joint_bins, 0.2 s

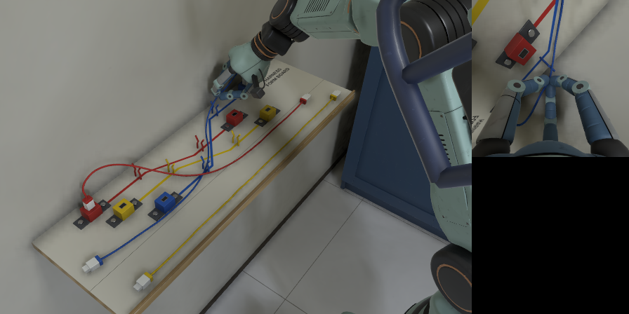R joints 28 17 92 49 46 -73, 581 -170 56, 56 23 -80, 78 19 60, 2, tips 0 -10 147, 6 3 146, -8 5 146. Torso joints 112. Base. Camera 65 558 728, 39 -60 -70, -84 -55 0

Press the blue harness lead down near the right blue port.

132 135 125 133 135 127 0 128 128 128 128 129 128 128 128 128 128 128 128 128
